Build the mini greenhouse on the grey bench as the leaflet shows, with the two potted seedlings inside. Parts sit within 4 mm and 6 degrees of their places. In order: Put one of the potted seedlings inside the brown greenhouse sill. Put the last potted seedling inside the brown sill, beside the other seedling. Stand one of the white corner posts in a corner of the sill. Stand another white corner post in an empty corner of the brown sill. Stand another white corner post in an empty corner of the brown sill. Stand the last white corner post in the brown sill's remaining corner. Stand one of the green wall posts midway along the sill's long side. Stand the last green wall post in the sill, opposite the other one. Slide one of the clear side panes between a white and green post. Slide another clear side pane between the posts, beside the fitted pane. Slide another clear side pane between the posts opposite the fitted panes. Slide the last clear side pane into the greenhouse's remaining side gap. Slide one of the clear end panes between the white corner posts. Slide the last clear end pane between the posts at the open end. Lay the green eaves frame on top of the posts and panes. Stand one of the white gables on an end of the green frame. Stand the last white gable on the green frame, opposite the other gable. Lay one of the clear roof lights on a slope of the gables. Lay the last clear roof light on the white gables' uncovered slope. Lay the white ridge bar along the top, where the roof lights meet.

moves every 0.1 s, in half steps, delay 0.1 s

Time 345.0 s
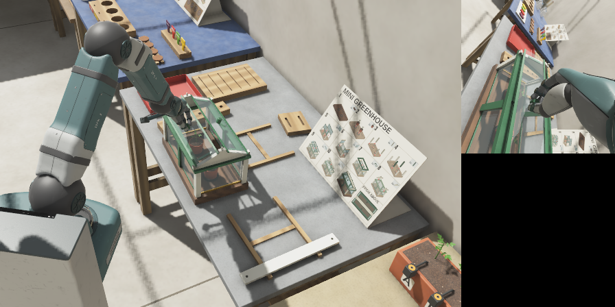C543 R470753559533594506502493600008t516535625i521557625m504558625e436633480

R503506501502500499500
R500504500
hold
hold
hold
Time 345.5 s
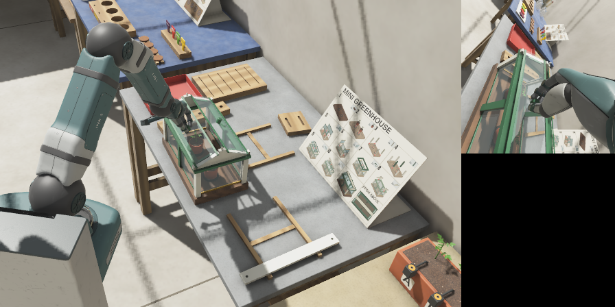C543 R470755560533594507502492600008t515535624i521558625m504558625e437634481

hold
Rt500508497i500495498m500497498
Rt500502500i500499500m500499500
Rt500499500i500501500m500501500
R502500499t500497500i500504500m500504500
Rt500495500i500505500m500506500
Rt500489500i500513500m500512500
Rt500491500i500509500
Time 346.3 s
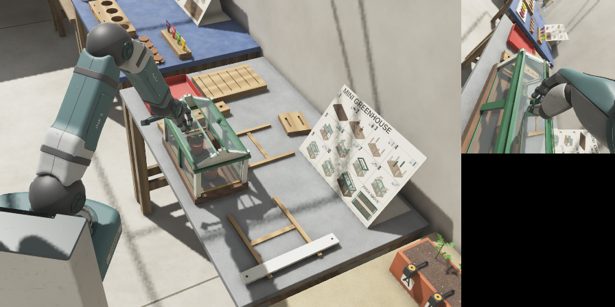C543 R470755559533594507502492600017t515530625i521562625m504562625e437634481

Rt500495500i499508500m501509500
Rm501506500
hold
Ri500502500
Rm500501501
Ri500501500m500500501
